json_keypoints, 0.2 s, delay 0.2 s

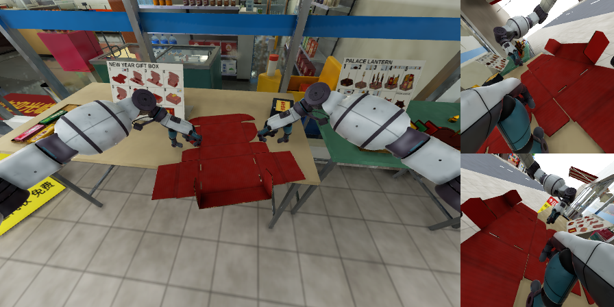R 744 -189 854, 3 8 -100, -1 100 8, 30, tips 24 24 134, 25 93 135, 8 54 92. L 737 196 831, -1 -9 -100, -1 100 -9, 30, tips 24 -23 133, 24 -93 135, 9 -54 93. Base. Head 0 48. Camera 229 1 1344, 67 0 -74, 0 -100 0
{"right": {"points": [740.7, -198.8, 973.9, 744.2, -213.7, 852.3, 743.9, -164.3, 856.4], "thumb": [23.8, 23.7, 133.5], "index": [24.5, 92.9, 135.3], "middle": [8.3, 54.4, 92.4]}, "left": {"points": [738.1, 206.9, 950.7, 736.9, 220.9, 828.9, 737.3, 171.3, 833.4], "thumb": [23.8, -23.5, 133.4], "index": [24.4, -92.8, 134.9], "middle": [8.8, -54.5, 93.0]}, "base": [0.0, 0.0, 0.000], "head": [0.000, 0.837]}

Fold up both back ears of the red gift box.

{"right": {"points": [742.8, -199.4, 953.9, 743.3, -213.7, 832.2, 743.1, -164.5, 836.5], "thumb": [23.8, 23.6, 134.4], "index": [24.6, 93.0, 135.2], "middle": [8.3, 54.4, 92.5]}, "left": {"points": [736.7, 204.8, 951.3, 735.9, 219.6, 829.6, 736.3, 170.0, 833.8], "thumb": [24.8, -23.3, 133.0], "index": [24.1, -93.4, 135.3], "middle": [8.8, -54.6, 92.5]}, "base": [-0.1, 0.0, 0.000]}
